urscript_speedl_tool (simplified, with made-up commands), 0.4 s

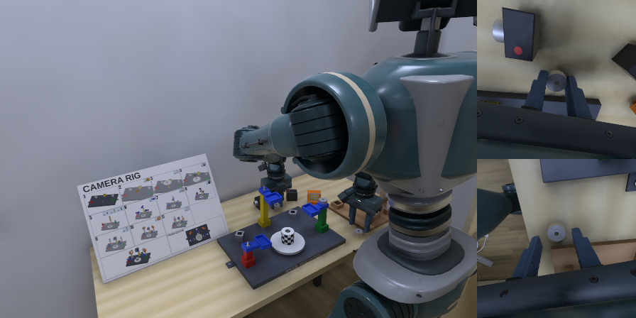R 374 622 809, 0 100 0, -60 0 80, 44. L 113 633 975, 0 100 0, 93 0 36, 27. Base. Camera 662, -2 40 92, 100 6 0

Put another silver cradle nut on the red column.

right: speedl(in_tool([0.000, 0.000, 0.000, 0.00, 0.00, 0.00]), a=5)
right: rq_move(154)
left: speedl(in_tool([-0.001, -0.001, -0.216, 0.00, 0.01, -0.11]), a=5)
left: rq_move(254)
set_base([0.000, 0.000, 0.000])
